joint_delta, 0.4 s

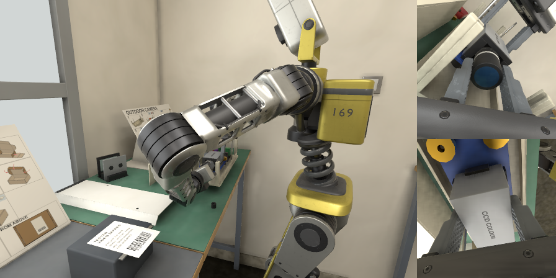R joints 85 23 -97 109 -92 69 161, 354 16 98, -6 25 -97, -97 -26 0, 56. L joints 52 67 -106 110 27 41 -128, 328 110 83, 25 -97 -1, -81 -21 55, 35. Torso joints 460. Base. Camera -75 742 368, 52 -82 -23, -84 -53 2

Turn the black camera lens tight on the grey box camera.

R499500500500500499499494 L478501527496480503349515 B500500500
